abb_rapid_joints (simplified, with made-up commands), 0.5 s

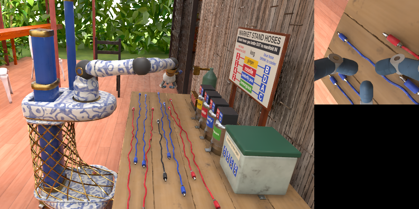R joints 26 78 84 88 125 -52 -39, 563 306 122, 0 62 -79, 1 -79 -62, 25, tips 0 -21 133, 18 10 133, -18 10 133. Torso joints 500. Base. Camera 383 -1339 606, 7 93 -36, 100 -4 7
MoveAbsJ [26.0,78.2,83.6,87.8,124.5,-51.9,-38.6], v10, fine, tool0;
g_MoveTo 25.4;
Set_thumb [0.0,-20.8,132.9];
Set_index [18.0,10.2,132.8];
Set_middle [-17.9,10.2,132.8];
Set_torso [499.5];
Set_base [0.0,0.0,0.0];

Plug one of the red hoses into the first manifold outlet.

MoveAbsJ [20.0,85.6,81.6,72.9,124.1,-54.5,-48.0], v150, fine, tool0;
Set_thumb [0.0,-21.4,132.9];
Set_index [18.0,10.2,132.9];
Set_middle [-18.0,10.2,132.9];
Set_base [0.2,0.0,0.0];
